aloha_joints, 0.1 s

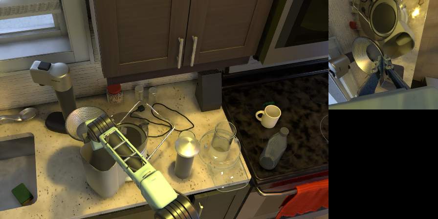R joints -14 17 8 80 -8 56 -75, 616 193 371, 46 9 -88, -87 -14 -47, 2. Torso joints 429. Base. Camera -149 211 1553, 56 -21 -80, -29 -96 5
[-0.251, 0.290, 0.132, 1.402, -0.145, 0.974, -1.314, 0.02, 0.429, 0.000, 0.000, 0.000]

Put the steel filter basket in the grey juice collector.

[-0.142, 0.242, 0.126, 1.448, -0.073, 0.968, -1.468, 0.00, 0.429, 0.000, 0.000, 0.000]
